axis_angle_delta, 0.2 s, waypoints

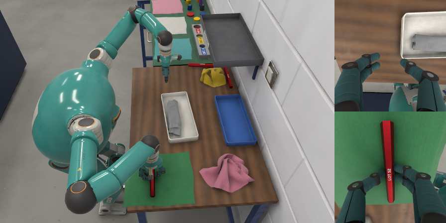R 330 -328 17, -2 1 -100, -100 0 2, 17, tips 0 -19 145, 12 16 146, -12 15 146. L 425 206 122, 0 0 -100, -1 -100 0, 45, tips 0 31 146, 12 -30 147, -12 -30 147. Base. Camera 368 -899 1045, 4 68 -74, 100 -6 -1

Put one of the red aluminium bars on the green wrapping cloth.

right position: 0.0 0.0 0.1; gripper: 2.2; thumb: 0.0 -0.2 0.0; index: 0.0 0.4 0.0; middle: 0.0 0.3 0.0
left position: 0.0 -0.1 -0.1; rotation: 0.04 0.04 1.00 0.6; gripper: 4.5; thumb: 0.0 0.1 0.0; index: 0.0 0.0 0.0; middle: 0.0 0.0 0.0
base: 0.0 0.0 0.0
